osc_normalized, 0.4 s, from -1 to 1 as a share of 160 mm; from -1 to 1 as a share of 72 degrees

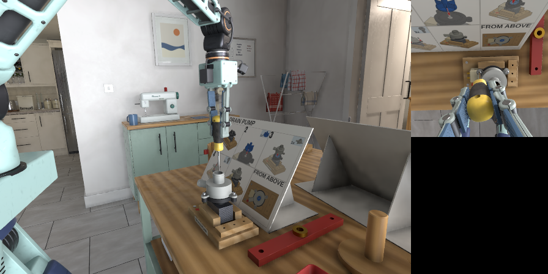R 545 115 266, -1 0 -100, 44 -90 0, 30. Base. Camera 362 -501 374, 22 95 -20, 97 -23 -4

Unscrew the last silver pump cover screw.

[-0.005, -0.013, 0.019, -0.002, -0.002, -0.597, 0.69, 0.000, 0.000, 0.000]
